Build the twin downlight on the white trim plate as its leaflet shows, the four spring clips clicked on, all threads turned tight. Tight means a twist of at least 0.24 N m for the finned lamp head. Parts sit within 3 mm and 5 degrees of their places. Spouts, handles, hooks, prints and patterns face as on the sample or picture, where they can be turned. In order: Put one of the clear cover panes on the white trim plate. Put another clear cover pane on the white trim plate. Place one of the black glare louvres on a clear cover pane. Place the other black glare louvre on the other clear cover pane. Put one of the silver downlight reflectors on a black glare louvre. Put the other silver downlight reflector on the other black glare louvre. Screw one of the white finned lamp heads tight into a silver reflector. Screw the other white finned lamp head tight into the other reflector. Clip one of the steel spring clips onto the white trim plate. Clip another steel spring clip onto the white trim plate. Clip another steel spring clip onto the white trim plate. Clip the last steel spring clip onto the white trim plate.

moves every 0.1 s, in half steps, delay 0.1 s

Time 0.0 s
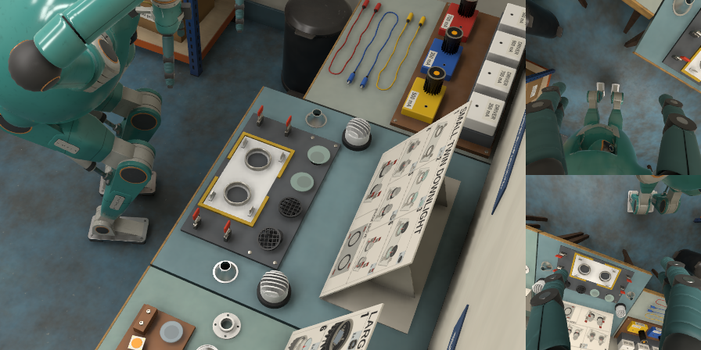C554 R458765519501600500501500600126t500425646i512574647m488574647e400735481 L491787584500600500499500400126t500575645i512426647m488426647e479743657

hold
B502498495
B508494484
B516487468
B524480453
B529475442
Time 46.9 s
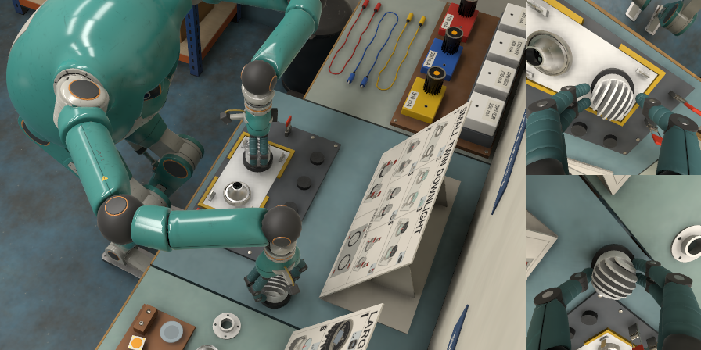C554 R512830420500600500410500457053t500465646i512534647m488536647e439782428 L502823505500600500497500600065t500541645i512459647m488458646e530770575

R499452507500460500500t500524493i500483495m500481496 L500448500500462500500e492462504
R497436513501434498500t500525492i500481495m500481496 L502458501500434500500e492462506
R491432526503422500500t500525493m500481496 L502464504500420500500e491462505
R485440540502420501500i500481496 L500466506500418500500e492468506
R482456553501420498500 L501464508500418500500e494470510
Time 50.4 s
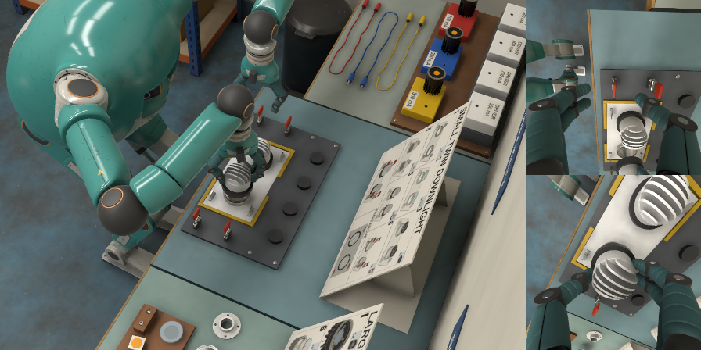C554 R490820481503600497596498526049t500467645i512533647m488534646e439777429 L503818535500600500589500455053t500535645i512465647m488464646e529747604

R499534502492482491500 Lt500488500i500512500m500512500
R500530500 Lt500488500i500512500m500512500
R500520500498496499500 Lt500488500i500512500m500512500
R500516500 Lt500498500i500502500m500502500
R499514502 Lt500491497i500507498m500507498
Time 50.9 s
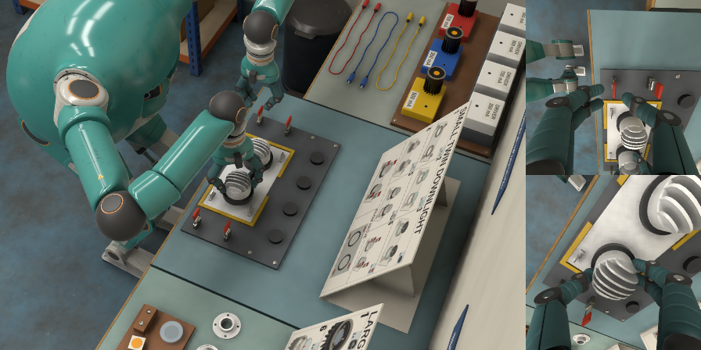C554 R490826481508599494594494535049t500467645i512533647m488534646e438780428 L503818535500600500589500455021t500519645i512481647m488480647e529747604

Lt500499500i500502500m500502500
R498512499i500480495m500479495 Lt500491497i500507498m500507498
Lt500500502i500501501m500501501
Lt500497499i500503499m500503499
Lt500503502i500500501m500500501
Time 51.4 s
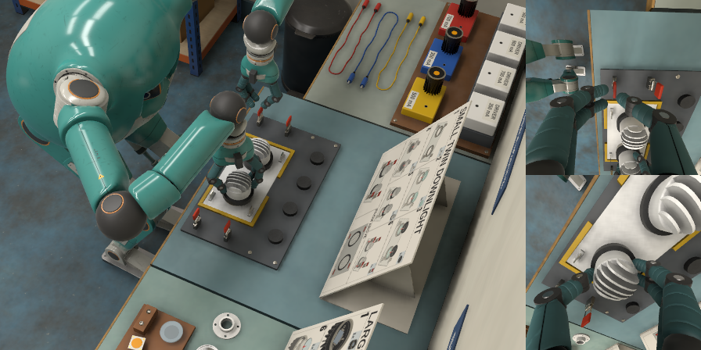C554 R490826481508599494594495535049t500468645i512533647m488534647e439780428 L503818535500600500589500455011t500513644i512486646m488485646e529747604

R499506502500504500500
R499500502500508497500
R497498500500518494500
R496496502498524493500
R496496502498518496500
R499498502
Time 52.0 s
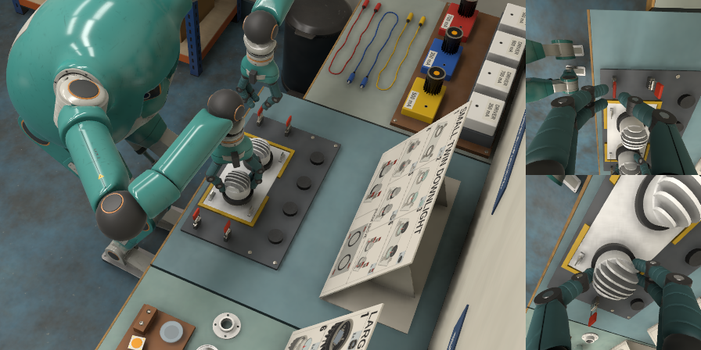C554 R490826482510599491597492522049t500467645i512533647m488534647e439779428 L503818535500600500589500455014t500516646i512485647m488485646e529747604

hold
hold
R502500501500500503500
R502502501500500506500
R500506500
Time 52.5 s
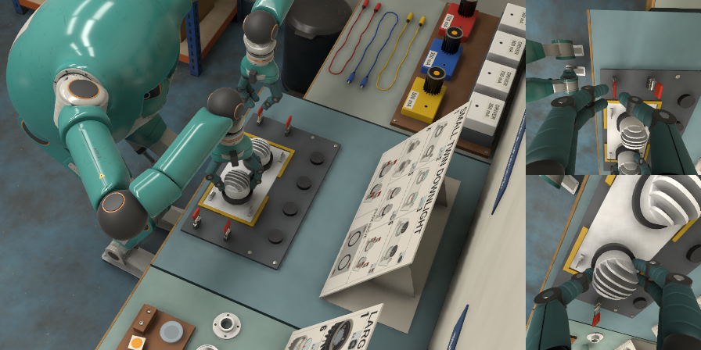C554 R490826482508599491598494521049t500467645i512533647m488534647e440780429 L503818535500600500589500455014t500516646i512485647m488485646e529747604

R500508500500500503500
R500508500
R500508500
hold
hold
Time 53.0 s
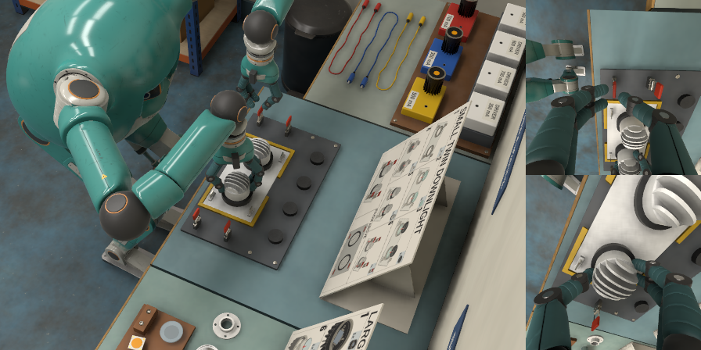C554 R490827482507599492598495521049t500467645i512533646m488534646e440780429 L503818535500600500589500455014t500516646i512485647m488485646e529747604

R502504501500520500500
R502504501500544500500e509494505
R502502501500560500500
R502502501500570500500
R502502501498574499500
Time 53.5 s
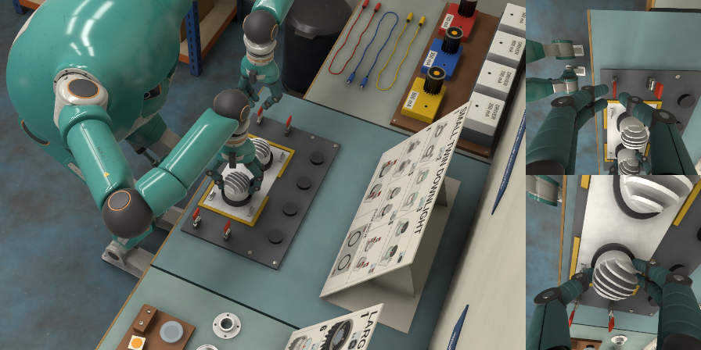C554 R490827482503599490598495481049t500467645i512533646m488534646e442780430 L503818535500600500589500455014t500516646i512485647m488485646e529746604

R502502501498574499500
R502502501500576500500
R502502501500574500500e507496504
R503502500497574500500
R503502500497572500500
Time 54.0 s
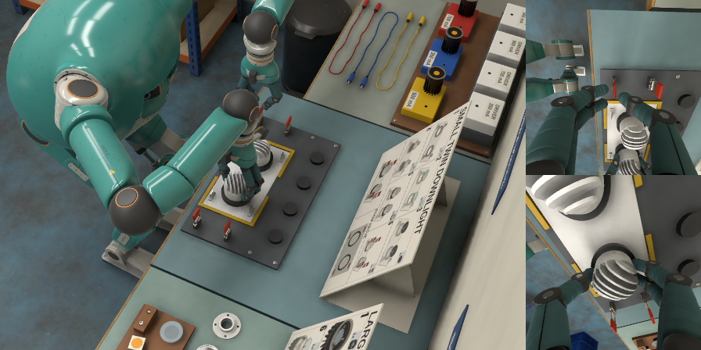C554 R491828482494599490558495419049t500467645i512533646m488534646e445779431 L503818535500600500589500455014t500516646i512485647m488485646e529747604

R503502500498564499500
R502502501498552499500
R502502501498530499500
R500502500500510500500
hold
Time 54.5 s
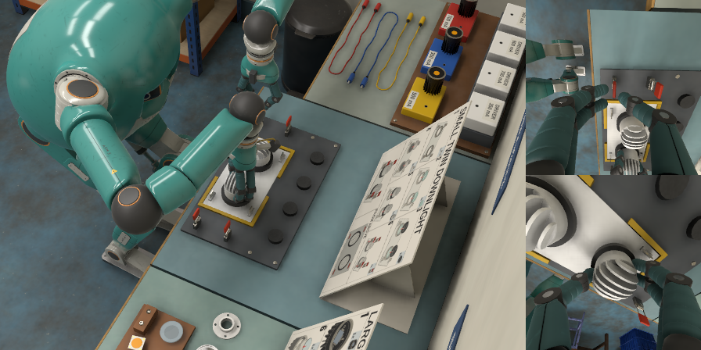C554 R491828482492599493530496405049t500467645i512533646m488534646e445779432 L503818535500600500589500455014t500516646i512485647m488485646e529747604

hold
Rt500512497i500490498m500489498
R502500501t500501500i500499500m500499500
Rt500499500i500501500m500501500
Rt500497500i500502500m500502500
Rt500497500i500503500m500503500
R500500500498496499500t500494500i500505500m500505500
R497500500501480498500m500505500e493496496
R497500500505456497500m500502500
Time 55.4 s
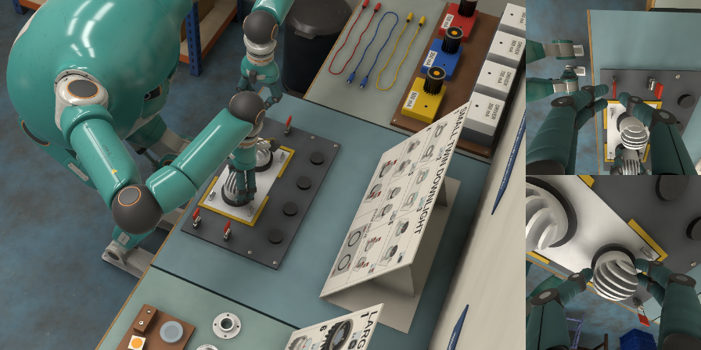C554 R491828482493599492536495407062t500460645i512539647m488540647e445779431 L503818535500600500589500455014t500516646i512485647m488485646e529747604

R498500499505430497500
R497502497507412498500
R498500499507404498500e482504490
R498500499507402501500
R498498499506400502500
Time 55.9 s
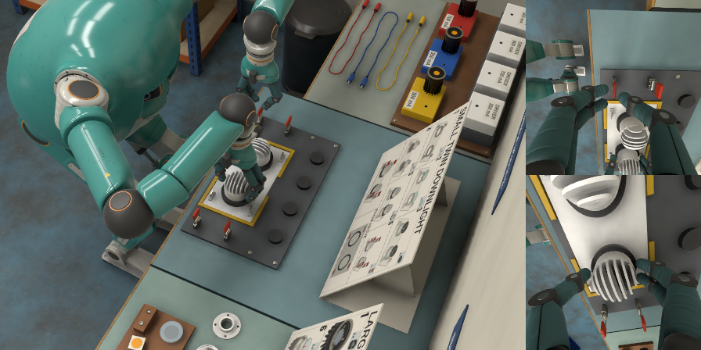C554 R490828482500600495591498460064t500459645i512540647m488541647e441780429 L503818535500600500589500455014t500516646i512485647m488485646e529748604

R498500499506402502500e487500494
R497502497507420504500
R500500497507442504500
R501502498504468501500
hold
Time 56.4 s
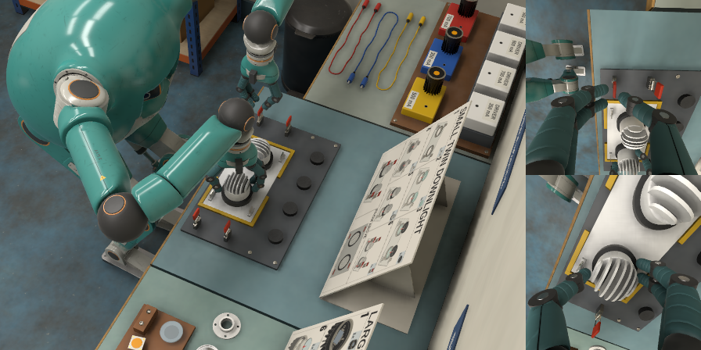C554 R490828481500600500597500522064t500459645i512540647m488541647e439781428 L503818534500600500589500455014t500516646i512485647m488485646e529747604

hold
Rt500504501i500496500m500496500 L502510501500498500500
Rt500505501i500495500m500495500 L504522501500496500500
Rt500505500i500495500m500495500 L503528500
Rt500505500i500495500m500495500 L501526498
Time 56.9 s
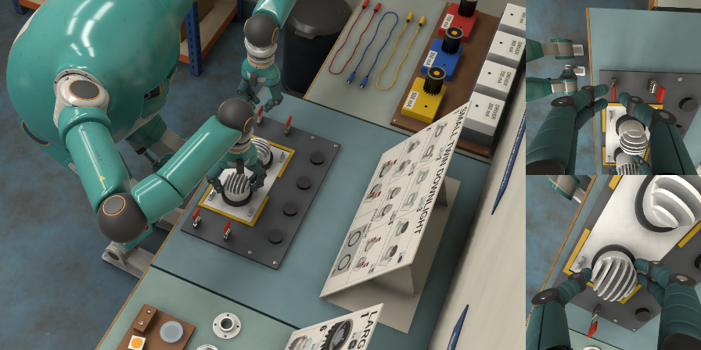C554 R490828482500600500597500523055t500463646i512536647m488537647e439781428 L503822535500600500590500456014t500516646i512485647m488485646e529748603

Rt500505500i500495500m500495500 L500516500
Rt500500499i500495500m500495500
Rt500505499i500496499m500496499
R500500500499504502500t500515497i500490498m500490498
R500500500499522502500t500524493i500484496m500484496
R500500500500544500500t500525493i500482496m500482496
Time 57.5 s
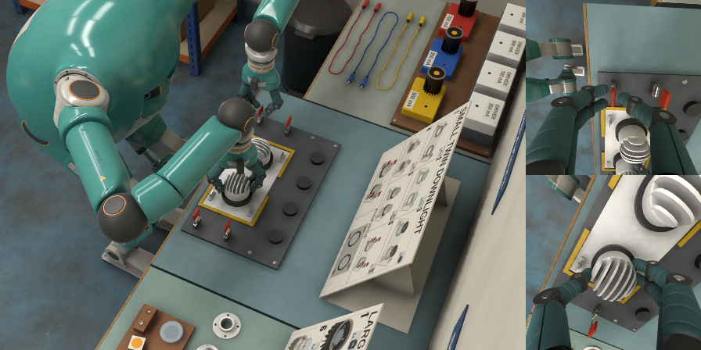C554 R490828482500600500599500516050t500466645i512533646m488533646e439781429 L503824535500600500590500456014t500516646i512485647m488485646e530749603

R500502500498574499500t500525492i500481495m500481495
R502502501498596499500
R502502501498606499500
R502502501498610499500e497486500
R502502501497612500500
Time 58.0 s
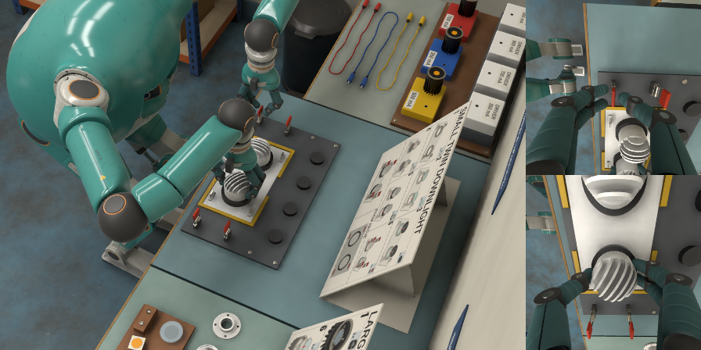C554 R490828482500600500576500435049t500467645i512533646m488533646e439780429 L503824535500600500590500456014t500516646i512485647m488485646e530749603

R502502501498608499500
R503502500498608499500
R503502500498610499500
R503502500498610499500e499490502 Le499500502
R501502498498610499500
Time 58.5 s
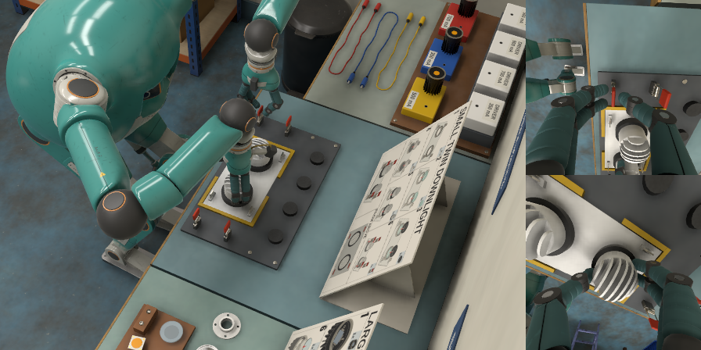C554 R491828482500600500495500400049t500468645i512533646m488534646e439778429 L503824535500600500590500456014t500516646i512485647m488485646e530749603

R501502498497610500500
R501502498497612500500
R501502498497610500500e500492500
R501502498497610500500
R500502500497610500500
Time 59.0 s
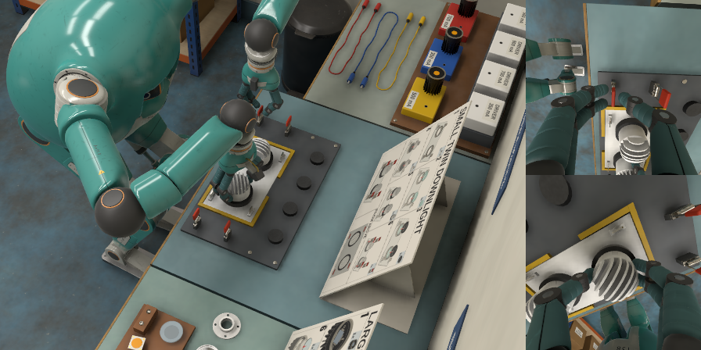C554 R491828481500600500412500452049t500468645i512533646m488534646e438776429 L503824535500600500590500456014t500516646i512485647m488485646e530749603

R500502500497610500500e497490500
R498502499499610502500
R498502499500610500500
R498502499497610500500
R500502500497610500500e500486503
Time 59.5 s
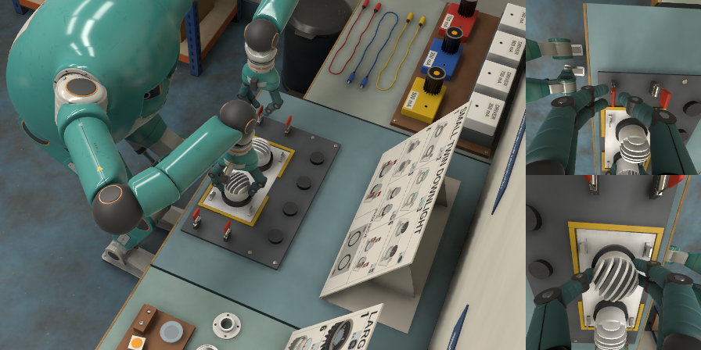C554 R491829481501600500413500550049t500468645i512533646m488534646e437774429 L503824535500600500590500456014t500516646i512485647m488485646e530749603

R500502500499610502500
R499502502500608500500
R499502502498592499500
R500502500498574499500
R500502500500556500500
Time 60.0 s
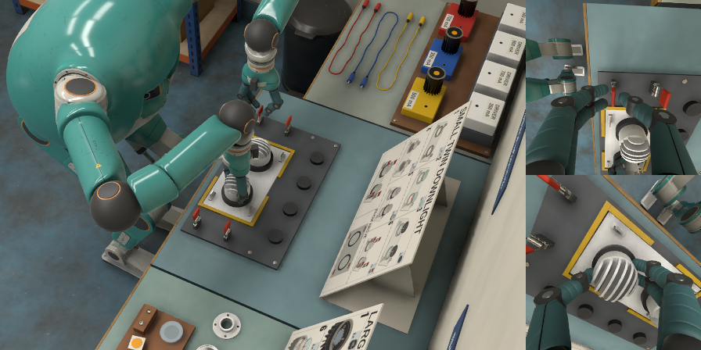C554 R490829481500600500488500599049t500468645i512533646m488534646e437772429 L503824535500600500590500456014t500516646i512485647m488485646e530749603

R502502501500540500500
R504500501500524500500
Rt500524493m500478495
hold
R506500500
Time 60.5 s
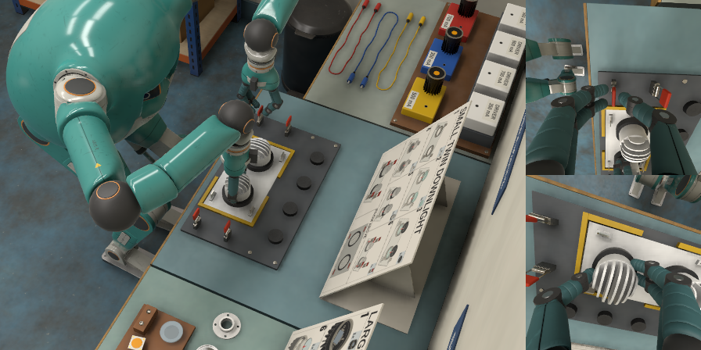C554 R490829481499600500510500600048t500467645i512531646m488534646e437772429 L503824535500600500590500456014t500516646i512485647m488485646e530749603

hold
hold
hold
L503502500
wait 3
Rt500512498i500492499m500489499 Lt500495500i500505500m500504500
R506498500t500499500i500499500m500499500
Rt500499500i500501500m500501500 Lt500494500i500505500m500505500
Rt500498500i500503500m500503500 Lt500495500i500505500m500505500
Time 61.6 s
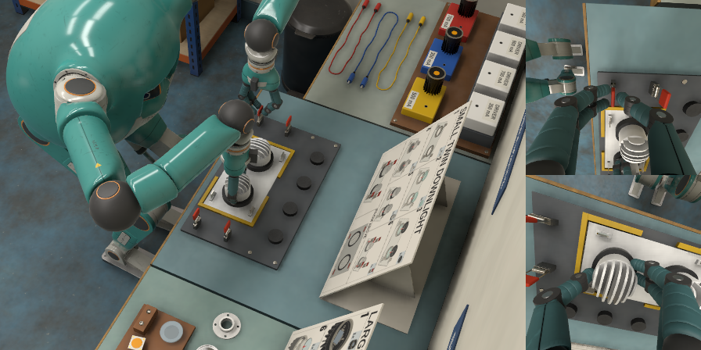C554 R490829481499600500511500599052t500465645i512532646m488535646e437772429 L503824535500600500590500456005t500511646i512490647m488488646e530749603

Rt500498500i500503500m500504500 Lt500495500i500505500m500505500
R504498498t500494500i500507500m500506500 L500498500t500498499i500501499m500501499
R501488498t500494500i500508500m500504500 L500490500t500488494i500508496m500508496
R500476500i500506500 L500476497t500478487i500517491m500516492
R499452502500496500500i500502500 L496454492500500503500t500472482i500522488m500521489
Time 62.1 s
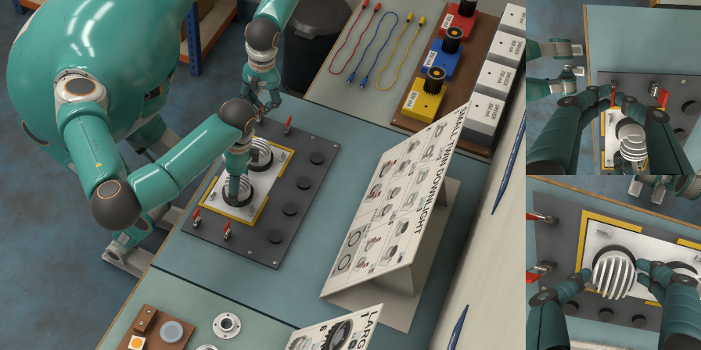C554 R490826481500600500512500599065t500459645i512541646m488541646e437771429 L504822534500600500590500456000t500508645i512491646m488491646e529748603

R496432499500486500500 L490442484t500474483m500521489
R485428487500462500500e477468499 L480450462503498503500
R472440474503440500500 L466468440503498503500t500475484
R455460460503428500500 L460496430502498504500m500521489e481492424
R445480451500424500500 L463518435e482502428
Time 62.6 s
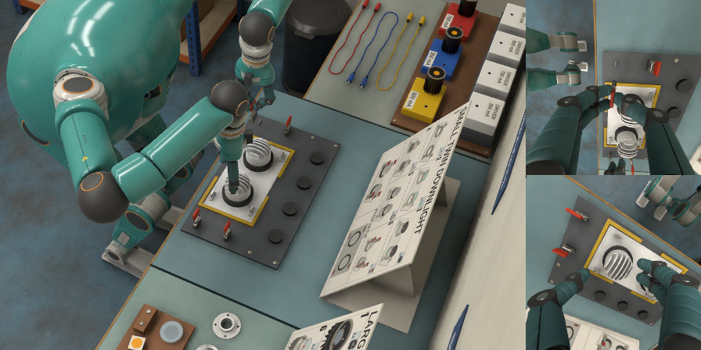C554 R483810474500600500465500594066t500458645i512541646m488541646e429765428 L496812521497600502590504457000t500507644i512492646m488491646e525744591

R440494447500424500500 L478530458500500503500e491510451
R442506448502424501500 L491530482500500503500
R446522455502424501500 L498518496
R454536461500428500500
R472538474500444500500 L500502500
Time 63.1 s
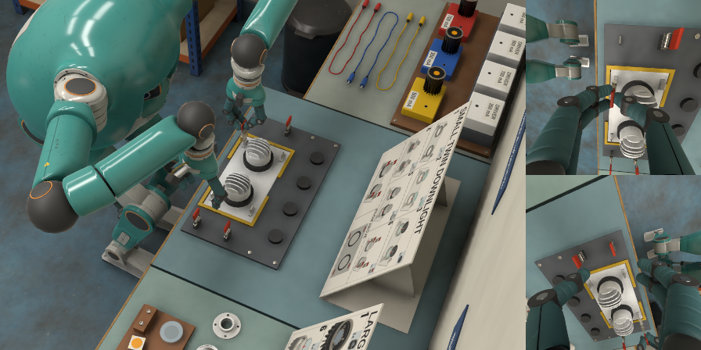C554 R470814463500600500417500555066t500458645i512541646m488541646e407767424 L494817517495600502590505457000t500507644i512492646m488491646e524746584

R489532488499464502500
R497520497499482502500
R500506500500494500500
L500498500
hold
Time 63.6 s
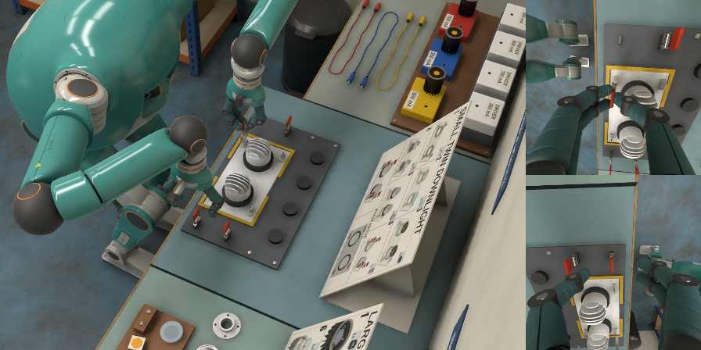C554 R469818461500600500408500540066t500458645i512541646m488541646e404768424 L494817517495600502590505457000t500507644i512492646m488491646e524746584

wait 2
Rt500509500i500491500m500492500 L503502500502498501500
Rt500512500i500488500m500488500 L503504500502496501500
Rt500512500i500488500m500488500 L503508500502496501500
Rt500512500i500488500m500488500 L503508500502496501500
Rt500511500i500488500m500488500 L503508500
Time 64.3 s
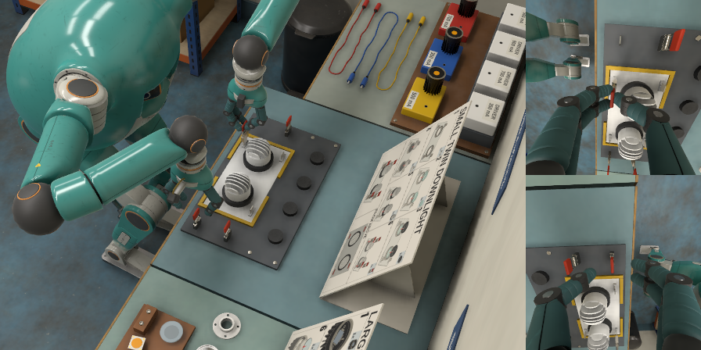C554 R469818461500600500408500540039t500472645i512528646m488528647e404768424 L495819517494600503592506460000t500507644i512492646m488491646e525747584

Rt500511500i500488500m500488500 L502508501
Rt500503500i500498500m500498500 L500508500
Rt500512496i500491497m500491497 L500510500
Rt500502500i500499500m500498500 L500506500
Rt500511496i500491497m500490497
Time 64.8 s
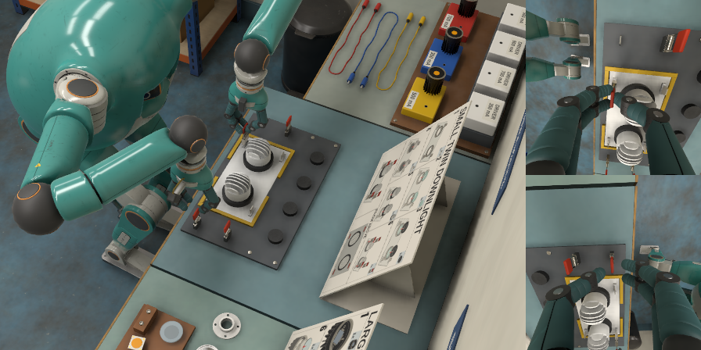C554 R469818461500600500408500540015t500485644i512516645m488517645e404768424 L495820517494600503592507460000t500507644i512492646m488491646e525748583

Rt500498502i500500501m500500501
Rt500504499i500497499m500496499
Rt500512495i500491497m500491497 Lt500475485i500523488
Rt500500501i500500501m500500501
Rt500493503i500504502m500504502
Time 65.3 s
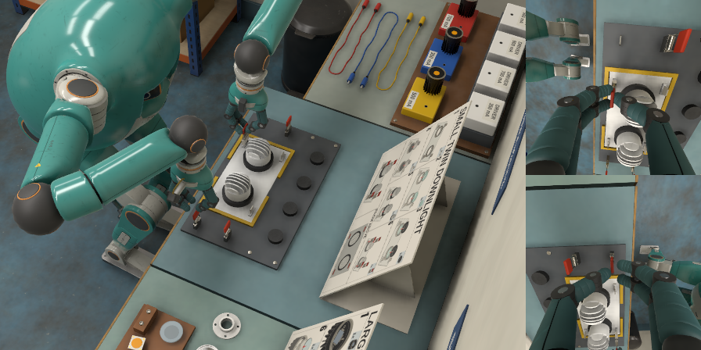C554 R469818461500600500408500540000t500494641i512509644m488509644e404768424 L495821517494600503592507460000t500507644i512492646m488491646e525748583

Ri500506503
hold
hold
L500506500
L500512500
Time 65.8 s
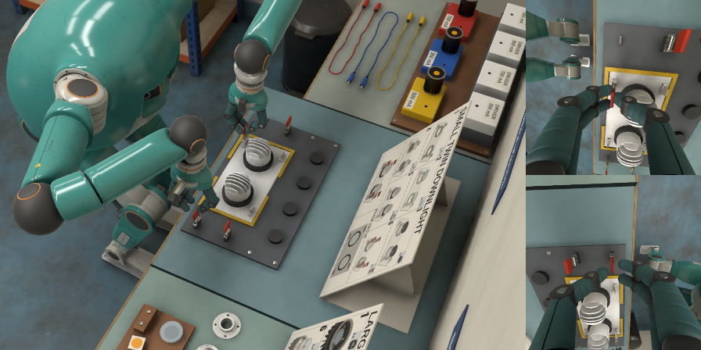C554 R469818461500600500408500540013t500484645i512515647m488514646e404768424 L495821517494600503592507460000t500507644i512492646m488491646e525748583

L500516500
L500516500
L500518500
L500522500
L500522500
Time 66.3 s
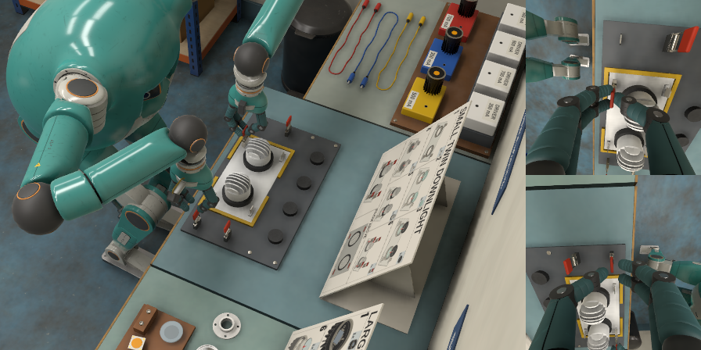C554 R468818462500600500408500540013t500484645i512515647m488514646e404768424 L494823517494600503592506460000t500507644i512492646m488491645e526749583

R501502498 Lt500475484i500521489m500521490
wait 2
R501506498 L500514500
R504512498 L500506500
R505522497500502500500 L500498500
R504528498 L500492500
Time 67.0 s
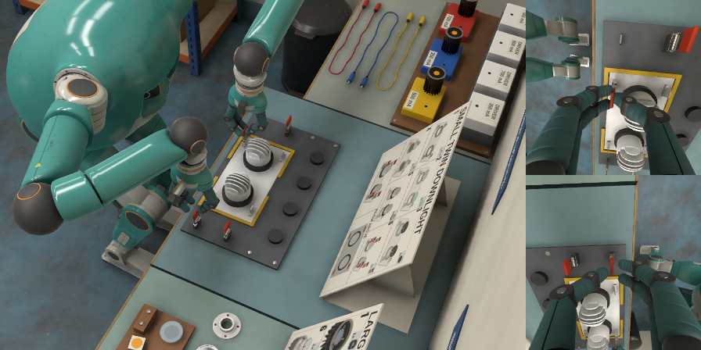C554 R469821461500600500409500541013t500484645i512515647m488514646e404769424 L495823517494600503592507460000t500507644i512492646m488491646e526749583

R503524500
R500516500
hold
hold
R500500500
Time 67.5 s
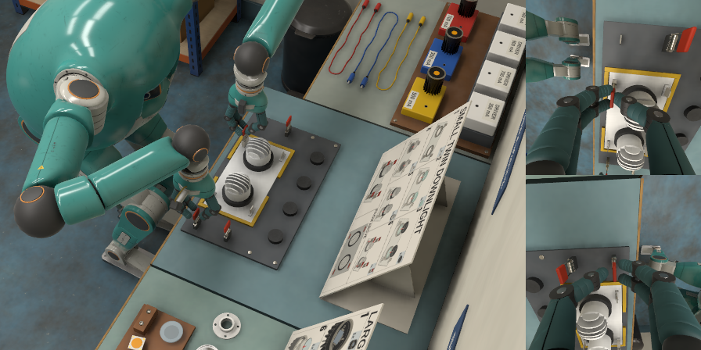C554 R469824461500600500409500541013t500484645i512515647m488514646e405770424 L495822517494600503592507460000t500507644i512492646m488491646e525749583

hold
Rt500503500i500496500m500497500 Lt500480489i500517493m500516493
Rt500504500i500495500m500496500 L500500500t500493497i500506498m500506498
Rt500504500i500495500m500496500 L500502500t500501500i500499500m500499500
Rt500504500i500495500m500496500 Lt500502500i500498500m500498500
Rt500504500i500495500m500496500 Lt500503499i500497499m500497499
Rt500504500i500495500m500496500 Lt500503499i500497499m500497499
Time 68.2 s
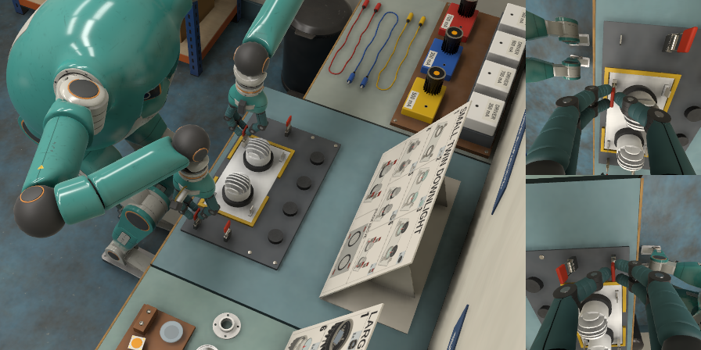C554 R469824461500600500409500541003t500489645i512509647m488510646e405770424 L494822517494600503592507460004t500510645i512489646m488488646e525749583

Rt500504498i500496498m500497499 L500498500
R500492500t500515492i500488494m500489495 L500484500t500503501m500499501
R500478503t500524485i500481489m500482490 L504468501t500503501i500498501m500499501
R502454507502500501500t500527483i500479488m500479488 L516456506t500503501
R507440516t500526484i500479488m500479489 L532454514500502497500
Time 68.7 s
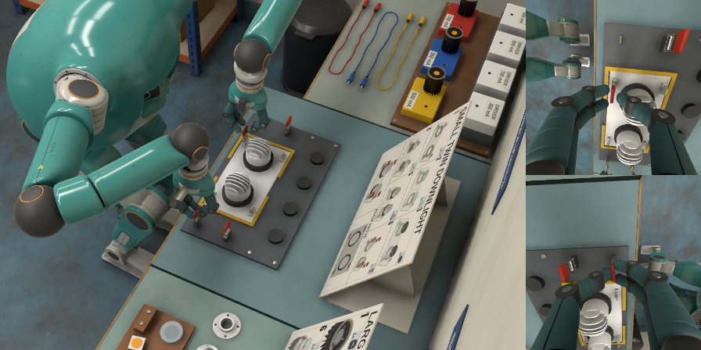C554 R469821461500600500409500541000t500491644i512507646m488508646e405769424 L495817517494600503592507461011t500514645i512486646m488486646e525747585

R516448540502500504500e550488503 L562466526498504496500
R525466563t500525485e574492505 L588484532497504495500t500501500m500499500
R530494573502502504500e583496510 L595508536497504495500
R529518568502502504500 L585524532498504496500
R520528545 L554530522498504496500
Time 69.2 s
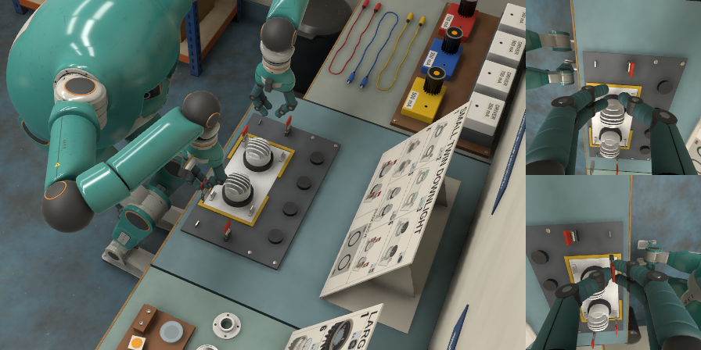C554 R475813477496600501409496542000t500492644i512507646m488508646e423767426 L517814525498600501590502457013t500516645i512486646m488485646e529749599

R509530521502500501500 L528530510
R502518504 L507520504
R500506500
L498500499
hold
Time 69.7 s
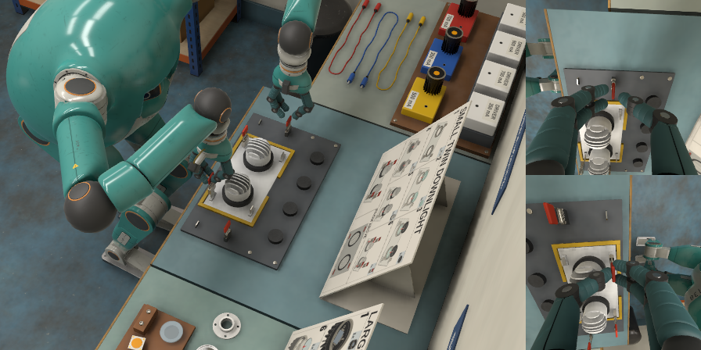C554 R476817480496600502409495542000t500492644i512507646m488508646e426769426 L520818527500600500590501456013t500516645i512486646m488485646e531751600

hold
hold
R500502500500502500500
R503506500502504501500
R503508500500504503500
R501508498
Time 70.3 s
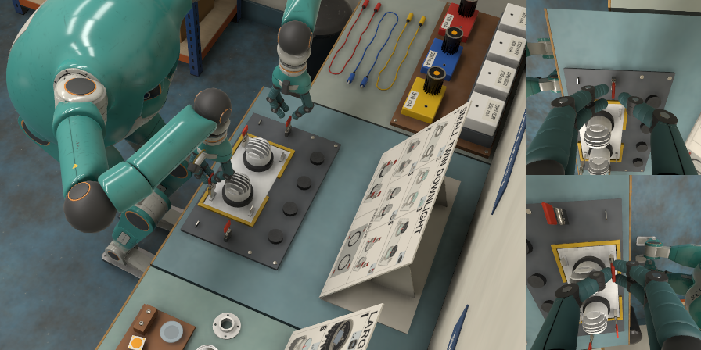C554 R477818480495600503410494544000t500492644i512507646m488508646e427769426 L520818527500600500590500456013t500516645i512486646m488485646e531751600

R500508500500502500500
R500508500
R500508500
R500506500
R500504500
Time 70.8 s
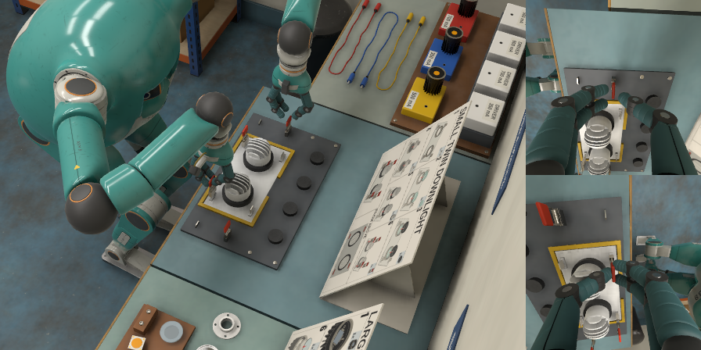C554 R477820480495600503411494545000t500492644i512507646m488508646e427770426 L520818527500600500590500456013t500516645i512486646m488485646e531751600

hold
hold
hold
R500506500
R500512500
R500516500
